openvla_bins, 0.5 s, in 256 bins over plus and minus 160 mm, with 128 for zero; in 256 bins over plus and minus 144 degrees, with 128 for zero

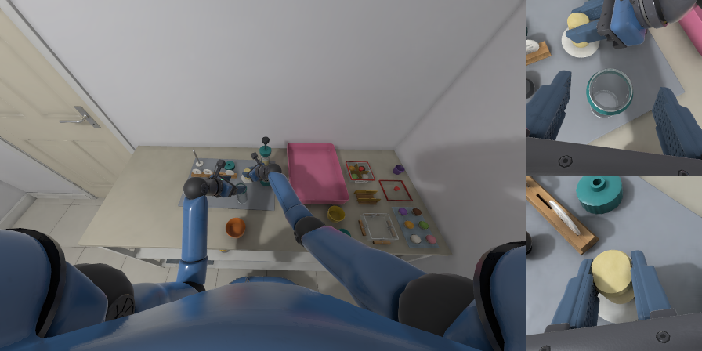R -86 -18 960, -59 -1 81, 63 -63 45, 33. L -122 37 765, 42 -2 91, 79 50 -36, 78. Base. Camera 834, 0 -58 -81

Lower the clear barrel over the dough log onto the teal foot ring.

128 123 120 128 128 128 86 128 128 128 128 128 128 212 128 128 128
